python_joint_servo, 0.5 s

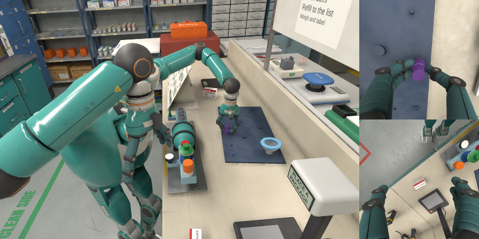R joints 104 70 -52 104 116 -115 -24, 384 -214 325, 0 0 -100, 0 100 0, 126, tips 0 -75 146, 12 74 147, -12 74 147. L joints 72 92 -74 115 -86 74 -117, 380 378 35, -1 0 -100, -92 -39 1, 20, tips 0 20 145, 12 -17 146, -12 -18 146. Torso joints 481. Base. Camera 671 -517 694, -45 71 -54, 86 51 -5
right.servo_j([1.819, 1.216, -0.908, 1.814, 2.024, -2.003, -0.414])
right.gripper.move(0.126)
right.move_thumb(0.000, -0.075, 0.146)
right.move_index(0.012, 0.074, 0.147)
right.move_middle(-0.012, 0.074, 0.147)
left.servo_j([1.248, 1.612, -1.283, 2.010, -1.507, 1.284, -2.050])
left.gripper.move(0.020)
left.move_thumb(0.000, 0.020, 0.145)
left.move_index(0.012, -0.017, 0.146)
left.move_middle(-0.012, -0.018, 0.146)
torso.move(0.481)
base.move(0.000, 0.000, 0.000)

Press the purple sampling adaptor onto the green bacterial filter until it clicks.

right.servo_j([1.818, 1.217, -0.908, 1.813, 2.023, -2.002, -0.416])
left.servo_j([1.313, 1.610, -1.235, 2.071, -1.467, 1.364, -1.971])
left.gripper.move(0.005)
left.move_thumb(0.000, 0.007, 0.141)
left.move_index(0.012, -0.009, 0.144)
left.move_middle(-0.012, -0.009, 0.143)
